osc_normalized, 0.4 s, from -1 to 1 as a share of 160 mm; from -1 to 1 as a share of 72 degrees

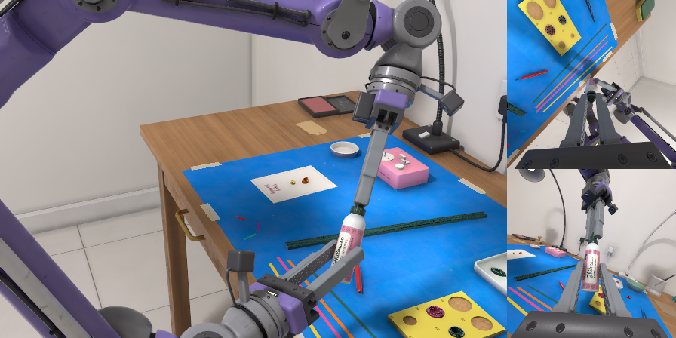R 547 267 882, 41 90 12, 87 -43 23, 29. L 556 318 943, -7 -59 -81, 23 -79 56, 15. Camera 670 -362 1339, -33 82 -47, 93 37 0

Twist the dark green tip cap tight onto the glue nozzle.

[0.000, 0.000, 0.000, 0.000, 0.000, 0.000, 0.40, -0.003, -0.008, -0.009, 0.000, 0.000, 0.000, 0.66]
